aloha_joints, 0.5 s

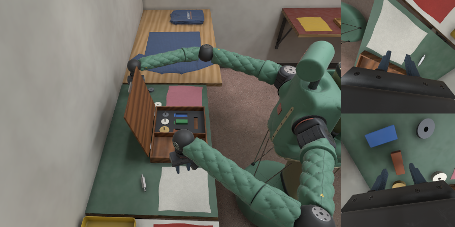R joints 92 34 -90 58 -89 91 -70, 1021 -334 63, 0 0 -100, -100 -8 0, 58. L joints 132 61 -123 111 -71 87 -26, 695 379 201, 0 0 -100, 94 34 0, 38. Torso joints 499. Base. Camera 689 1014 1189, 6 -71 -70, -100 -5 -3
[2.299, 1.065, -2.148, 1.942, -1.241, 1.519, -0.457, 0.35, 1.608, 0.585, -1.573, 1.017, -1.559, 1.591, -1.217, 0.53, 0.499, 0.000, 0.000, 0.000]

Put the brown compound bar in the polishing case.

[2.299, 1.066, -2.148, 1.942, -1.241, 1.519, -0.457, 0.35, 1.576, 0.586, -1.577, 1.013, -1.564, 1.566, -1.209, 0.53, 0.499, 0.000, 0.000, 0.000]
